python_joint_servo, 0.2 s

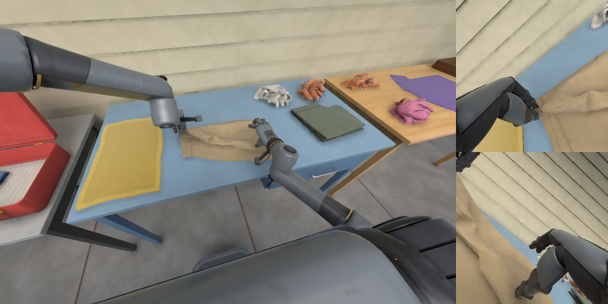R joints -9 41 -21 113 -33 -27 70, 577 -263 885, 63 2 -78, 78 3 63, 82, tips 17 -2 124, 28 95 127, 6 98 125, -17 97 121. L joints 117 40 -125 91 -110 39 -87, 630 51 943, 12 0 -99, -99 -2 -12, 0, tips 17 -41 124, 24 -57 126, 6 -58 125, -13 -49 121. Torso joints 642. Base. Head -14 52. Camera 123 -18 1390, 60 -15 -78, -25 -97 0
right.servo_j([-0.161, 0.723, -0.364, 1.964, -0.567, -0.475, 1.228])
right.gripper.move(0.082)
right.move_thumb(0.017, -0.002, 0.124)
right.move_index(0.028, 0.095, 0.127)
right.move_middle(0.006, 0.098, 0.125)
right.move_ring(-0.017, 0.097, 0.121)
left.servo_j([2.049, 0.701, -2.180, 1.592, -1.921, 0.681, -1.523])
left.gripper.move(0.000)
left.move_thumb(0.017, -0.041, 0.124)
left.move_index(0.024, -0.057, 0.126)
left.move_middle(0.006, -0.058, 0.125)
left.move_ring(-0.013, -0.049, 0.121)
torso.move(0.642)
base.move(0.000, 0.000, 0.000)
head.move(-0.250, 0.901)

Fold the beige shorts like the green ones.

right.servo_j([-0.107, 0.976, -0.410, 2.058, -0.275, -0.536, 1.186])
right.gripper.move(0.066)
right.move_thumb(0.017, 0.008, 0.124)
right.move_index(0.027, 0.091, 0.125)
right.move_middle(0.006, 0.087, 0.125)
right.move_ring(-0.016, 0.085, 0.121)
left.servo_j([2.049, 0.702, -2.180, 1.593, -1.921, 0.680, -1.524])
left.move_thumb(0.021, -0.071, 0.109)
left.move_index(0.022, -0.037, 0.117)
left.move_middle(0.006, -0.046, 0.120)
